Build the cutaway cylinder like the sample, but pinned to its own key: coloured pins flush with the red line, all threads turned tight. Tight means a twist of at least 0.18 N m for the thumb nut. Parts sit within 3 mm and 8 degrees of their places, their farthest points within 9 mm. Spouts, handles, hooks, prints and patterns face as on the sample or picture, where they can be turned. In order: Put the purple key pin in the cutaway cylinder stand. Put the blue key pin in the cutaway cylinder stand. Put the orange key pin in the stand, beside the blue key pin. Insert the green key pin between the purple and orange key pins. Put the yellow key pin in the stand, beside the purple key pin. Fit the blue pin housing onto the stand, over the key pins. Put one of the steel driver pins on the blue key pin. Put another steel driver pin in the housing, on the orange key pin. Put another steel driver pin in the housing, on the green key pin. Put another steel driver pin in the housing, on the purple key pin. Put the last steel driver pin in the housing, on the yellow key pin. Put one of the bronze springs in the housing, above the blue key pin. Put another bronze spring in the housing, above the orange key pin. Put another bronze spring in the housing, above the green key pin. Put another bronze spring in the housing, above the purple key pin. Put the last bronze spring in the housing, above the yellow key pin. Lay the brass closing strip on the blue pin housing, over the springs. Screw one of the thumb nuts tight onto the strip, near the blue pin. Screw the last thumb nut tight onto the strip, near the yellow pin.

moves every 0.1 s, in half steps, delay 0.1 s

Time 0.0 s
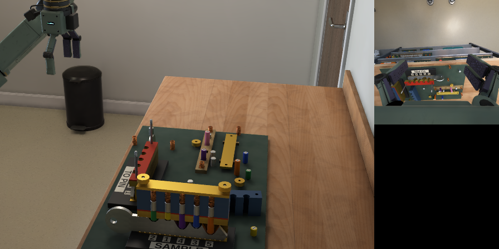C525 R424616580500600500522500598120e407598658

hold
B502498501
B506494503
B512488505
B518482508
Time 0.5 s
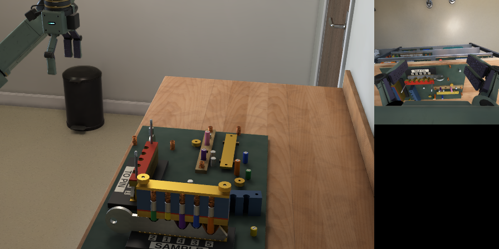C525 R426616579500600500521500598120e407598657

B524477511
B529472514
B533468516
B537464518
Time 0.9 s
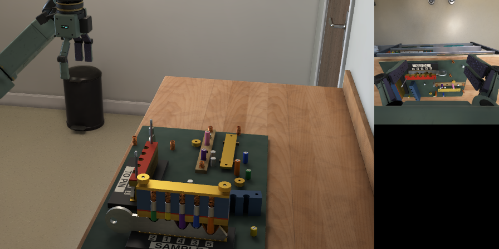C525 R434616573500600500518500598120e413598650

B541460519
B543459520
B544458520
B544458521
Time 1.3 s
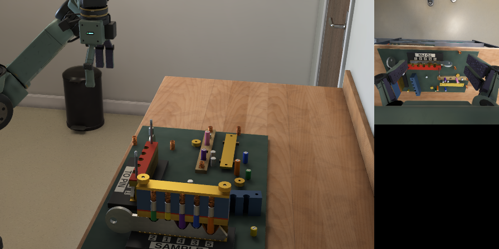C525 R452616560500600500512500599120e425598637

B543458520
B542459520
B540462519
B538464518
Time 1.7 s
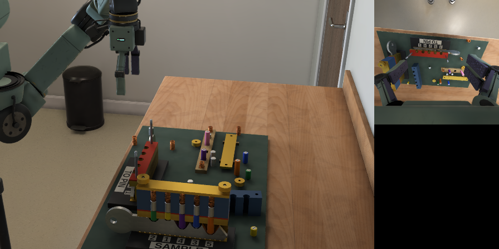C525 R470616549500600500506500600120e439598624

B534468516
B529472513
B523477511
B518482508
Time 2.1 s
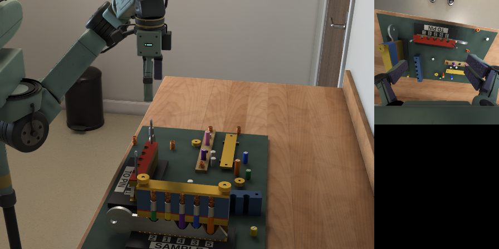C525 R482616542500600500502500600120e450598615

B512488506
B506494503
hold
hold
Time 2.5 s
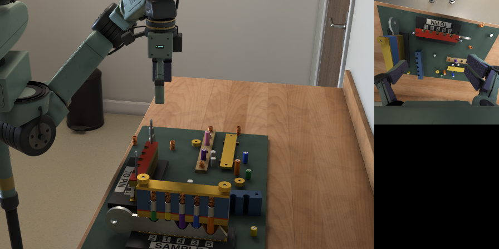C525 R488616539500600500501500600120e454598611

hold
hold
hold
R501500501500490500460
R504504504500478500460
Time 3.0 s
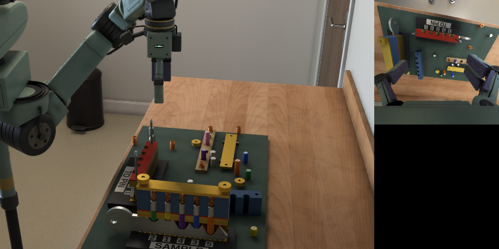C525 R488616539500600500501500600120e454598611

R511512511500470500460
R518524519500466500460
R525536526500464500460
R529544533500464500460
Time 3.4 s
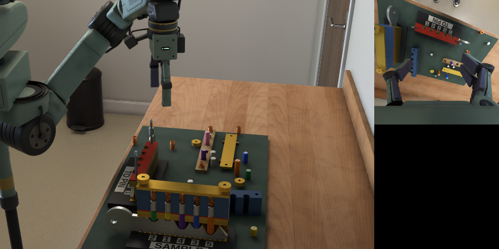C525 R490618541500600500481500598100e452597613

R535552538500464500460e481512527
R539558543500464500460
R541562544500464500460e500534528
R544566544500464500460e513552530
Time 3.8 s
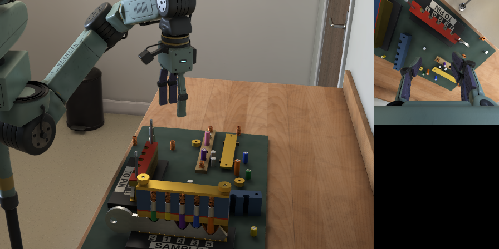C525 R497629549499600500456500590063e449600618

R544568544499464499500e507546527
R544568544501464499500
R539568543501466499500
R538568538501470499500
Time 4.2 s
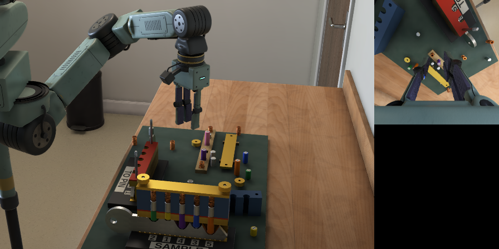C525 R506643558499600500434500575027e450609623

R532566536500478500500
R527562530500486500500
R520550520
R513536513
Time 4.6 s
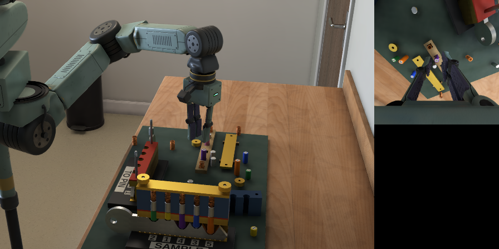C525 R513657566499600500422499563023e450615627

R507522507
R504514504
hold
hold
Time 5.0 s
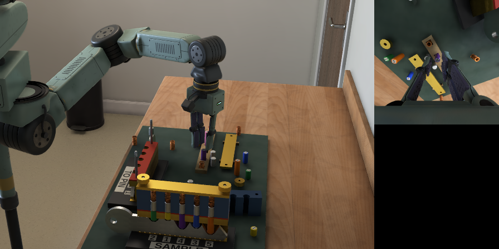C525 R515662568499600500422500563023e450618628

hold
R501506504
R503512509
R503520506
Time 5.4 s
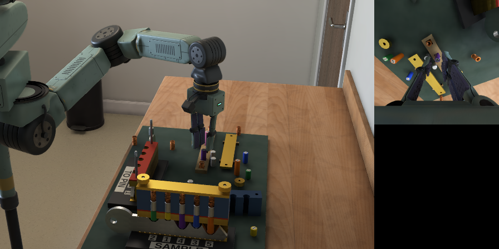C525 R516664568500600500422500563023e450618628

R501520501
R500516500
R500512500
hold
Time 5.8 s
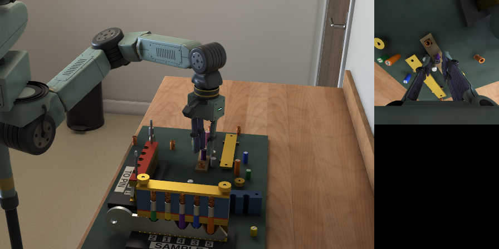C525 R516667569500600500422500563023e450620629

R500502500
hold
R500500500500500500485
hold
R500500500
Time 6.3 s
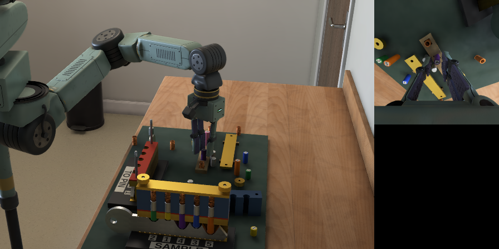C525 R516668569500600500422500563023e450620629

hold
hold
hold
R500500500501500499495
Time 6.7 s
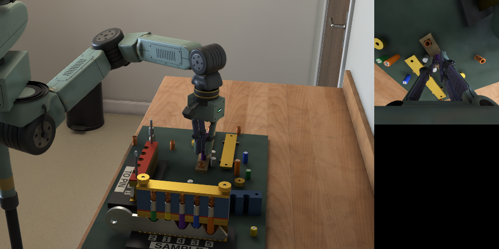C525 R516668569500600500422500563012e450620629

R500500500501500499504
R500492500
R500480500
R497464497500498500500
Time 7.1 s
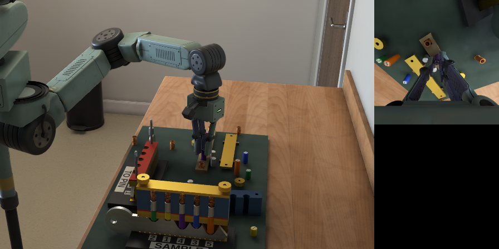C525 R516667569500600501422500563011e450620629

R490452493499494501500
R476444479499490501500
R455444460500488500500
R438450446500488500500
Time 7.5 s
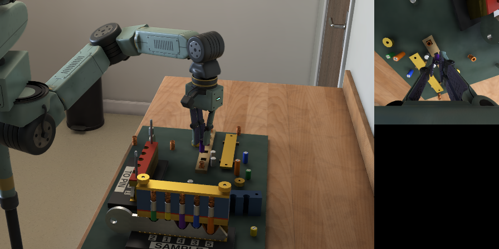C525 R513658567500600500420500560011e449615628

R425456436500488500500e492472489
R423464433499490501500e504486490
R421468432499490501500e506482486
R420474430499490501500e514488483
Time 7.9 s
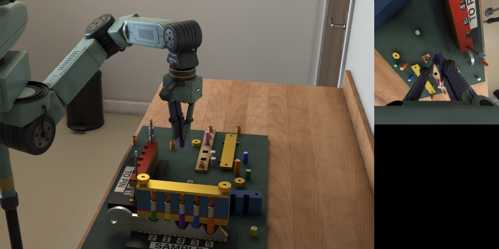C525 R499649554501600500415501553011e447609625

R416480426499490501500e523492478
R424490432500490503500e520488477
R431498439e528496475
R448506453499496501500e531510480
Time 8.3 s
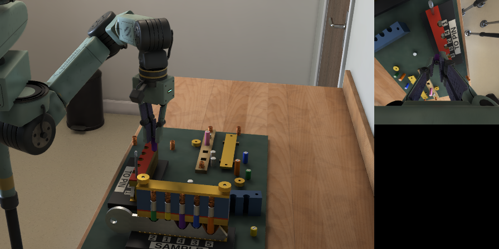C525 R483644540501600500411500546011e450606621

R469514472e524514490
R485518487
R494516494
R499510499
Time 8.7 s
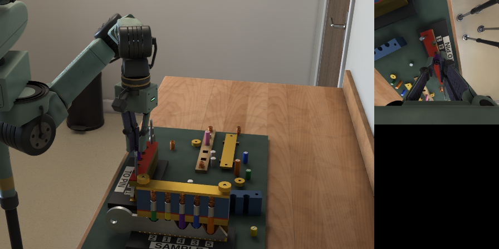C525 R475647533500600500411500545011e455607619

hold
hold
hold
R500502500
R500506500
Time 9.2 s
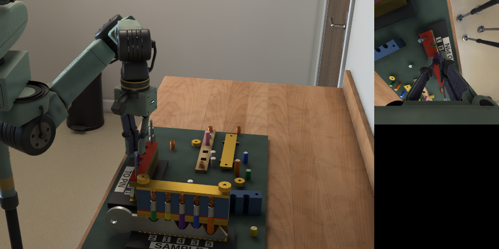C525 R474648533500600500411500545011e455608619

R500510500
R500512500
R500512500
R501512501
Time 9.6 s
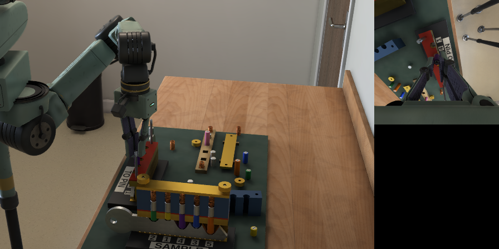C525 R474649533500600500411500545011e455609619

R501510501
R500512500
R499512499
R500510500
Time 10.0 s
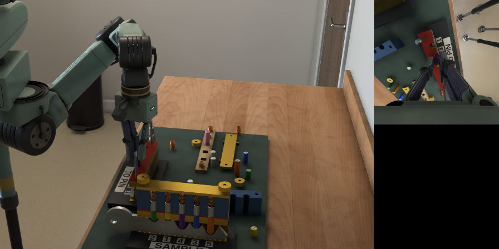C525 R475652533500600500411500545011e456610620

R500510500
R500512500
R500512500
R500510500
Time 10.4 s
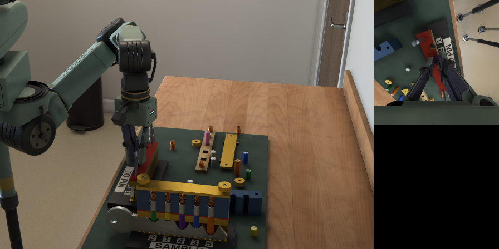C525 R474654533500600500411500545011e456611620

R500508500
R500506500
R500502500500500500511
R500500500
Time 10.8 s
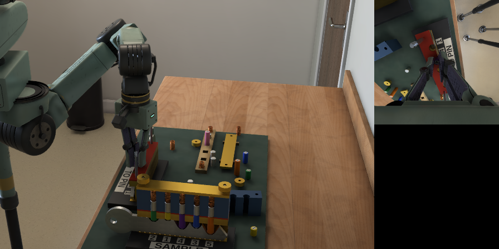C525 R474656533500600500411500545011e456611620

hold
hold
hold
hold
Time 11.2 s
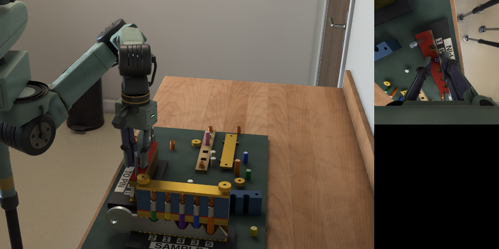C525 R474656533500600500411500545023e456611620

hold
hold
R501488501500498500500
R506478503500496500500
R523474511500492500500
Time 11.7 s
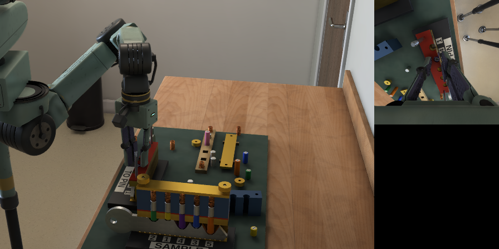C525 R475655533500600500410500544023e456611620

R545476523500488500500
R572484536500484500500
R589492544500484500500
R597500550501486499500
